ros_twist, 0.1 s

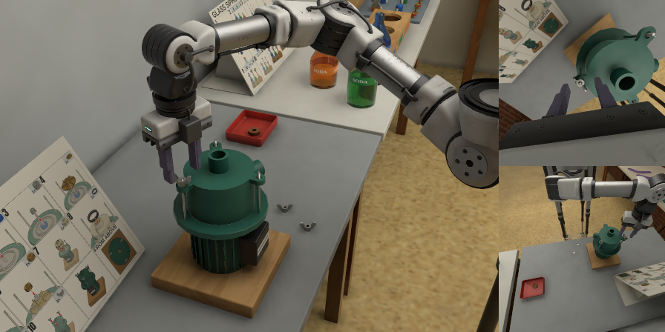R 722 208 284, 0 -1 -100, -40 -92 1, 46. Base. Camera 296 898 845, 33 -75 -57, -92 -39 -1

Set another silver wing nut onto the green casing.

twist: {linear: {x: -0.055, y: -0.177, z: 0.055}, angular: {x: 0.00, y: 0.00, z: 0.27}}
gripper: {position: 0.046}
cmd_vel: {linear: {x: 0.000, y: 0.000}, angular: {z: 0.00}}
